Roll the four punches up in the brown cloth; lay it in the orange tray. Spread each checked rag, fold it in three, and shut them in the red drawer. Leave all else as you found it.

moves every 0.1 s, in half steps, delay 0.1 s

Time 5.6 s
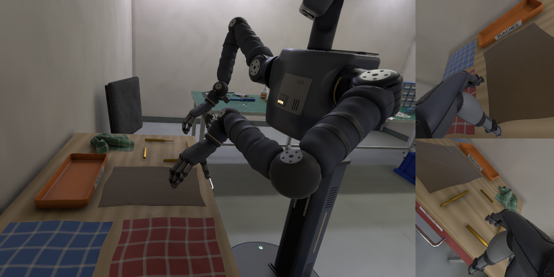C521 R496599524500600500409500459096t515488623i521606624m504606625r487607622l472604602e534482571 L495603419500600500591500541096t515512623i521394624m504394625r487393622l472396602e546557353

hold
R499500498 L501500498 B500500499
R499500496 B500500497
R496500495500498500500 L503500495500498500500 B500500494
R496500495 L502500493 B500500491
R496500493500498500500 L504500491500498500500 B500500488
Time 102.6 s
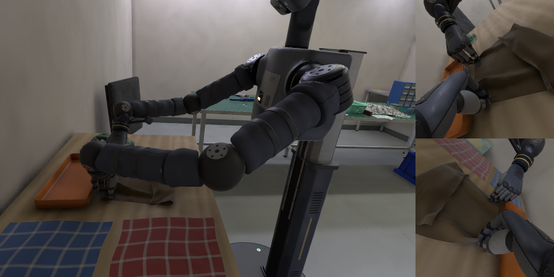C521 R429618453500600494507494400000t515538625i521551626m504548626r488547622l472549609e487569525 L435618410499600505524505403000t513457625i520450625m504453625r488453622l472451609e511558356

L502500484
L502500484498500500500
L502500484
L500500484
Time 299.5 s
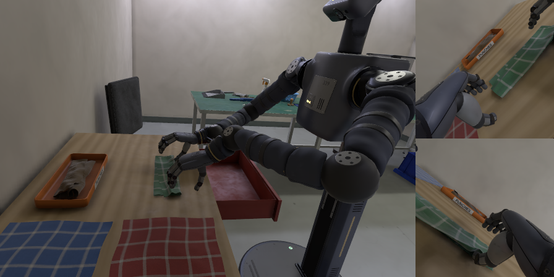C521 R470612479440577477429436472059t515508624i521583626m504582625r488583621l473585609e563581561 L491607417486599501599514491057t515489624i522417625m504417625r487417622l472415609e569553348

R516492506500496496500 L498498500500502498500
R504482504502490492500t500497500 L498496502500508498500
R498474500506482488500t500502500 L496496502500512500500
R498472500508476484500t500507501 L496496504500516500500
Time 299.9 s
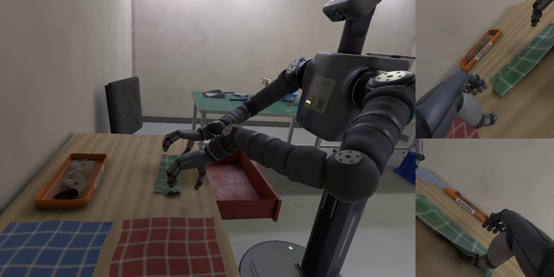C521 R473610481443579476428438469066t515502624i521583626m504582625r488583621l473585609e563577567 L491606417487599501598513489057t515489624i522417625m504417625r487417622l472415609e569553348

R498476500511474480500t500507501 L496496504500518498500
R496482500510474482500t500506501 L496498504500520498500
R496490500508474486500t500503500 L496500504500520498500
R498496500508474486500 L496500506500518498500
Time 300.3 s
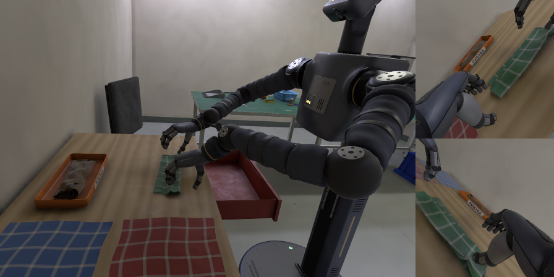C521 R473605480460587472429451449058t515510625i521583626m504582625r488583621l473586609e553561572 L490606418488599503596512474057t515489624i521417625m504417625r487417622l472415609e569550347

R498498498508474488500 L496500506498518498500
R496498496508474488500 L494498506498518498500e490480500
R494500496510474488500 L494498506500518498500
R494498498510476490500 L494500506500516498500
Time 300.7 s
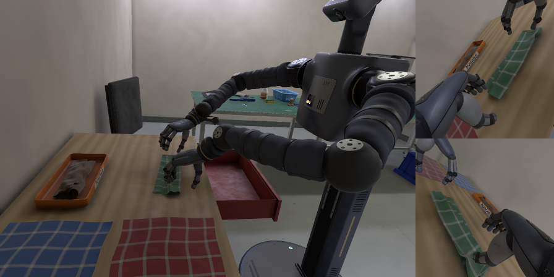C521 R473605480473592472437461433057t515511625i521583626m504582625r488583621l473586609e544545572 L489605420490599504591511461057t515489624i521417625m504417625r487417622l472415609e567547346

R496500496508478492500 L494502506500516498500
R494502494508480494500 L494500506500516498500
R490500498510478494500 L494500508500516498500
R488498500510476494500e454400413 L494500508498518498500
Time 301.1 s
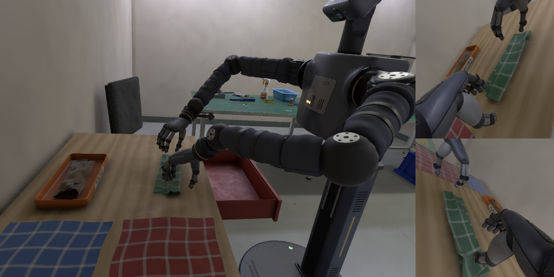C521 R472605478481595473446468422057t515511625i521583626m504582625r488583621l473586609e532524564 L488606421492600505587509451057t515489624i521417625m504417625r487417622l472415609e565544347

R486498500512474494500e470444431 L492500508498520498500
R492504498512472492500e479480449 L492500510498520498500
R492504498512472494500e483496460 L492502512498522498500
R488504496512472494500e483502458 L490500512500522498500
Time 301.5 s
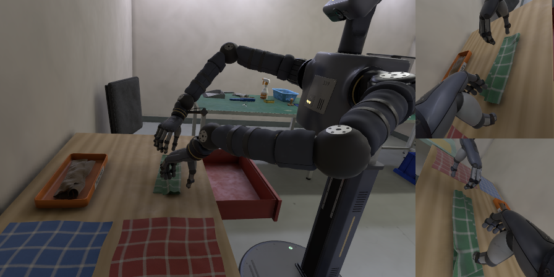C521 R469605478491597479464477409057t515511625i521583626m504582625r488583621l473586609e525511549 L486606423494600504578507437057t515489624i521417625m504417625r487417622l472415609e562542349

R488504494512470496500e483508458 L490502510498522498500
R488504490512468496500e485514458 L490504510498524498500
R486502490510468498500e485520458 L490504512498524498500
R486504492510470498500e489524462 L490504514498524498500
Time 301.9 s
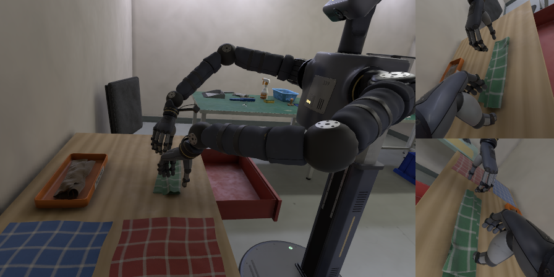C521 R467606477498599487486487402057t515511625i521583626m504582625r488583621l473586609e521512540 L484607425497600504565505425057t515489624i521417625m504417625r487417622l472415609e558541353

R484504492510468500500e487532458 L488504514496524500500
R484506492510466500500e489538454 L488504514496524500500
R484506490510466500500e489544452 L488504512496524498500
R484506490508466502500 L486504512498526498500
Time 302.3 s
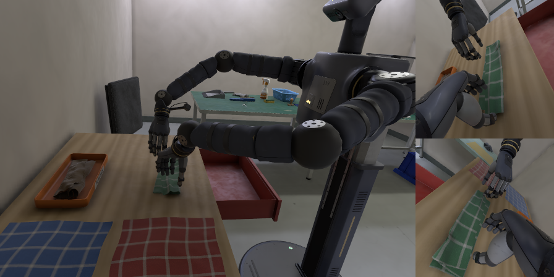C521 R463607475501600494511494401057t515511625i521583626m504582625r488583621l473586609e519519530 L481608428498600502551502414057t515489624i521417625m504417625r487417622l472415609e555543358

R482506490508466502500e498560438 L486506514498528498500
R484506492508470502500e502562434 L490504514496524500500
R492504498504484500500 L494502508498512500500
R498500500
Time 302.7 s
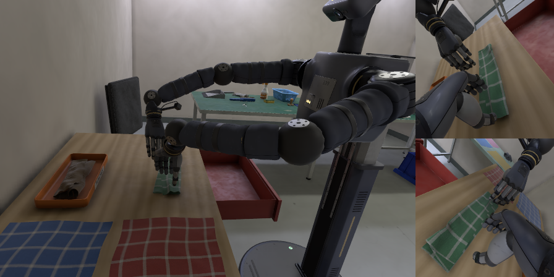C521 R460609474500600500533500406057t515511625i521583626m504582625r488583621l473586609e518531517 L479609431500600500534500406057t515489624i521417625m504417625r487417622l472415609e550545366

L502500500
hold
R504502504500502500500 L502502502500504500500
R518506512500510500500 L502506508500512500500
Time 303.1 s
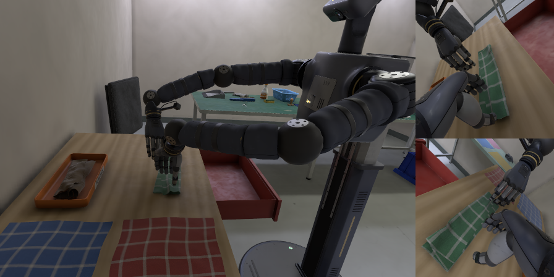C521 R460609474500600500533500406057t515511625i521583626m504582625r488583621l473586609e518533515 L479609431500600500534500406057t515489624i521417625m504417625r487417622l472415609e550545367

R532510519500518500500e502456586 L504508514500518500500
R539508521498520500500e506466588 L506510518500518500500
R538508519498518500500e510480574 L504510516502518502500
R530510515498516500500e512488558 L502512512502516502500
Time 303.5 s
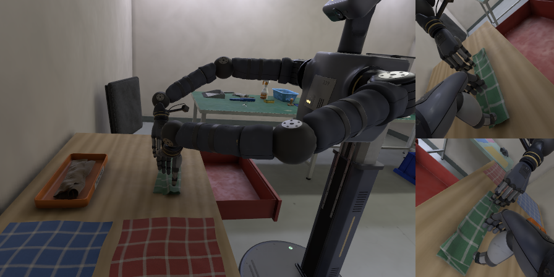C521 R466611477500600500523500403057t515511625i521583626m504582625r488583621l473586609e519526530 L479610433500600500524500403057t515489624i521417625m504417625r487417622l472415609e549547370

R524512509498512500500e511498542 L500514508500512500500
R514512506500508500500e509504528 L500512506500508500500
R508512504500504500500e506508514 L500512504500504500500
R506516502e502512504 L496514500
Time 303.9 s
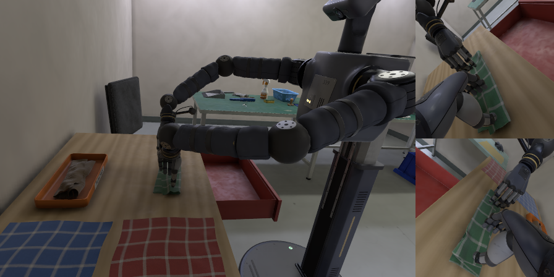C521 R471613480500600499513499401057t515511625i521583626m504582625r488583621l473586609e521525540 L480614436499600501514501401057t515489624i521417625m504417625r487417622l472415609e547549374

R500512500 L490512500
R500514500 L488512498
R500510500 L488510498
R500508500 L492508500
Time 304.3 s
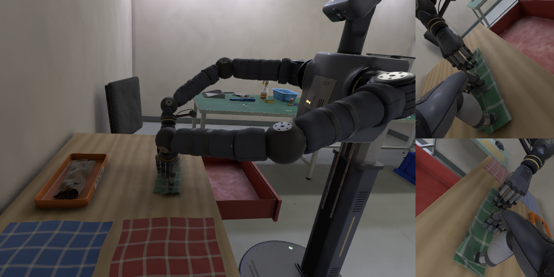C521 R471616480500600499513499401057t515511625i521583626m504582625r488583621l473586609e521527540 L477616435500600501514501401057t515489624i521417625m504417625r487417622l472415609e547551377

R500506498 L494506500
R502504498 L496504498
R500502500 L498504500
L498502500
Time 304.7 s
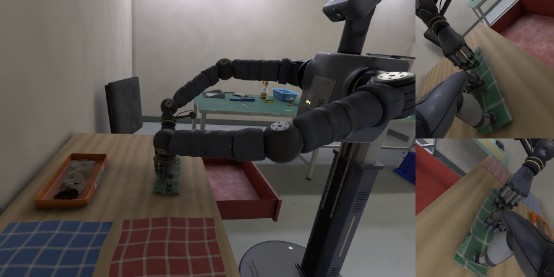C521 R471617480500600499514499401058t515510624i521583626m504582625r488583621l473586609e521528539 L476617435500600501514501401057t515489624i521417625m504417625r487417622l472415609e546551380

R500502500
Lt499500500
Rt501501500
Rt500504500i500496500m500496500r500496500l500496500 Lt499495500i500504500m500504500r500504500l500504500
R500502498t500505500i500495500m500495500r500495500 L500502502i500505500m500505500r500505500l500505500
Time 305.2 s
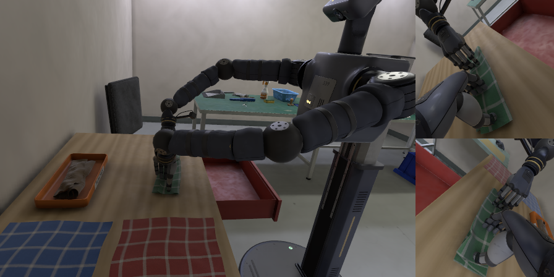C521 R471617480500600499513499401057t515510624i521583626m504582625r488583621l473586609e521528539 L476617435500600501514501401057t515489624i521417625m504417625r487417622l472415609e546551380

R500502494m500495500r500495500l500496500 L500500504t500495500m500505500r500505500
R502500494t500505500i500495500m500495500r500495500l500496500 L500500506t500495500i500505500m500505500r500505500l500504500
R502502494i500494500m500495500r500495500l500496500 L500502506i500505500m500505500r500505500l500504500
R500502494t500504500m500495500r500495500l500496500 L498502506t500496500i500505500m500505500r500505500l500505500
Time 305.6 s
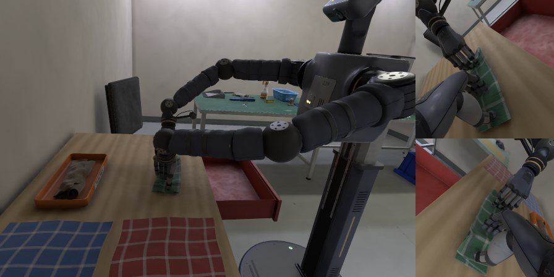C521 R472617479500600499514499401047t515514625i521577626m504576626r488577621l473580609e521528539 L476617436500600501513501401045t515484624i521423626m504424626r487423622l472421609e546551381

R500500492t500505500i500494500m500495500r500495500l500496500 L498500508t500496500i500505500m500505500r500505500l500505500
R500502492i500494500m500495500r500495500l500496500 L500500506t500496500i500505500m500505500r500505500l500505500
R500502494t500505500i500494500m500495500r500495500l500496500 L500502506t500496500i500505500m500506500r500505500l500505500
R502502494t500505500i500494500m500494500r500495500l500496500 L500502506t500495500i500505500m500506500r500505500l500505500
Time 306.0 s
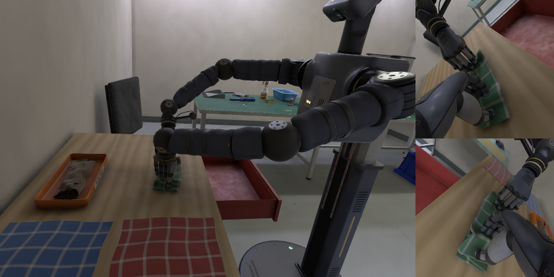C521 R472617477500600499513499401038t515517625i521570626m504571626r488571621l473575609e521528538 L476617438500600501513501401037t515481624i521429626m504429626r487429622l472427609e545551382

R502502492t500506500i500494500m500494500r500496500l500496500 L498500508i500506500m500506500r500505500l500505500
R500502492t501506500i500494500m500494500r500496500l500496500 L498502506t501495500i500506500m500506500r500505500l500505500
R500502492t501506500i500494500m500494500r500496500l500495500 L498502506t500495500i500506500m500506500r500505500l500506500
R500502494t500507500i500493500m500494500r500496500l500495500 L500500506t500495500i500506500m500506500r500505500l501506500
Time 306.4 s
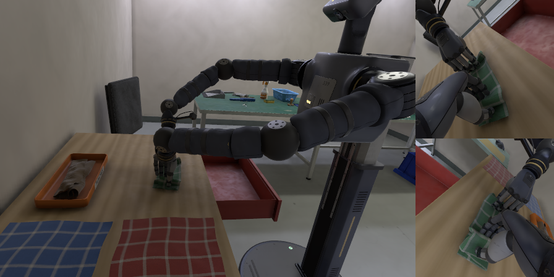C521 R472617476500600499513499401025t515522625i521562626m504563626r488565621l473570609e520528537 L475618439500600501513501401024t515476625i521436626m504437626r487436622l472434609e545551383

R500502494t500507500i500493500m500494500r500495500l500495500 L500500506t500494500i500506500m500506500r500505500l501506500
R500502492t500507499i500493499m500494499r500496500l500495500 L498502506t500494500i500506500m500506500r500506500l500506500
R502502492t500507499i500493499m500494499r500495500l500495500 L498502506t500494500i500507500m500506500r500506500l500505500
R502502494t500508499i500493499m500494499r500495500l500495500 L500502506t500493499i499507499m500507499r500506500l500506500
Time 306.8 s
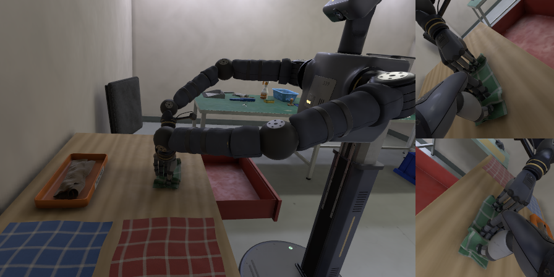C521 R472617474500600499514499401013t515528625i521555626m504556625r488560621l473563609e520528536 L475617441500600501514501401013t515471625i522443626m504444626r487442622l472441609e545551384

R500502494m500495500r500495500l500495500 L500502506t501492499i499508499m500507499r500506500l500506500
R500500494t500506500i500495499m500495500r500495500l500495500 L500502506t501492499i500507498m500506499r500506500l500506500
R500502496t500502500m500495500r500495500l500495500 L500500506i500506499m500505500r500506500l500506500
R500502498t501506499i499497499m500498499r500492500l500491500 Lt501493499m500503499
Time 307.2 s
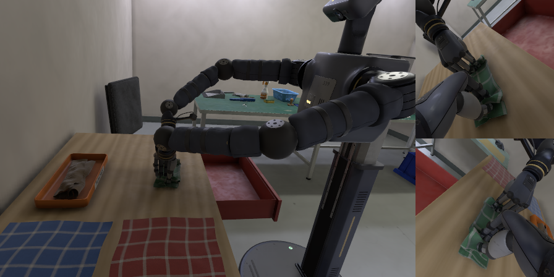C521 R472617473500600499513499401005t515531625i522550626m504551626r488554622l473557609e520528536 L475617442500600501514501401004t514468625i521449626m504450626r487449622l472448610e545551385

R500502498t501514496i499493497m500496498 Lt502485496i499507498m500504498
Rt502522493i498490496m501495497 Lt502478493i498511496m501506496
Rt502523492i499489495m501494497 Lt502478492i498512495m501507496
Rt502523493i499490496
